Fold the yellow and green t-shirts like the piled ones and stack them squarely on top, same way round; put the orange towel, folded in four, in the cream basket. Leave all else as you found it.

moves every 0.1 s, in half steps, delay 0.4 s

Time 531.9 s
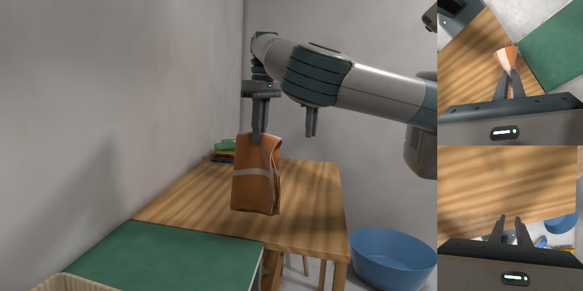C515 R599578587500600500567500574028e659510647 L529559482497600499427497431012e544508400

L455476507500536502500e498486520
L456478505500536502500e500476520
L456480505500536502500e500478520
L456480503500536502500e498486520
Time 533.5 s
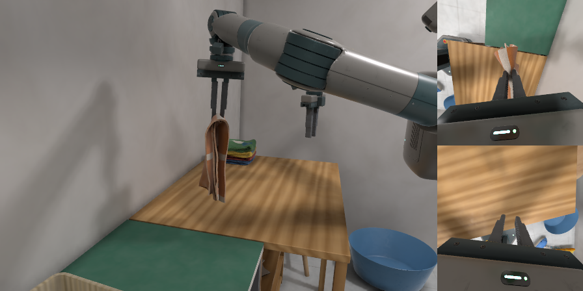C515 R599578587500600500567500574028e659510647 L500547484495600501400495500012e542502411

L459492491500530502500
L467494491498524502500
L480496494498516502500
hold
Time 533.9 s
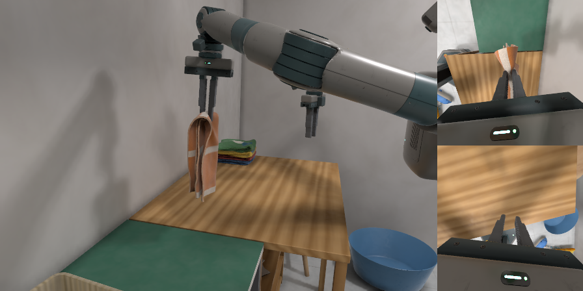C515 R599578587500600500567500574028e659510647 L491545483494600501403494522012e542502415

L498498496500504502500
hold
hold
hold
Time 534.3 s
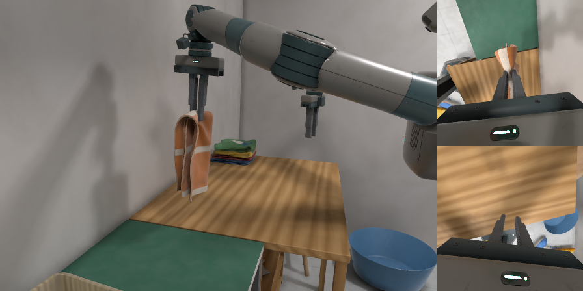C515 R599578587500600500567500574028e659510647 L484544482494600502407494536012e541502418

hold
hold
hold
hold
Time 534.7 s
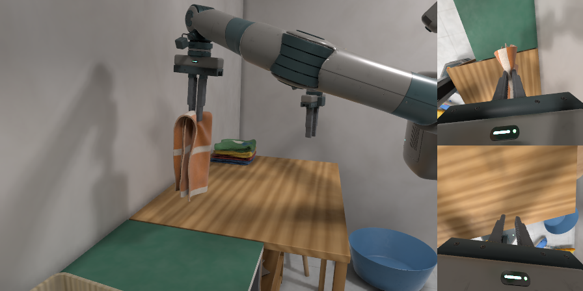C515 R599578587500600500567500574028e659510647 L484544482493600502407493537012e541502418

hold
hold
hold
hold
